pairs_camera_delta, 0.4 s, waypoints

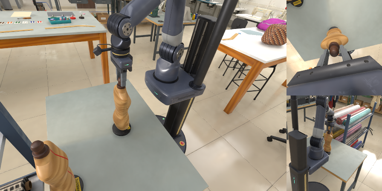R -97 -65 628, -9 75 65, -49 -60 63, 38. Base. Camera 1448, 9 -76 -65

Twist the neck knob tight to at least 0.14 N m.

position x=+0 y=+0 z=+0 rotation rx=-1.6 ry=+14.2 rz=+12.2 grip=-38 | base forward=+0 left=+0 turn_left=+0.0
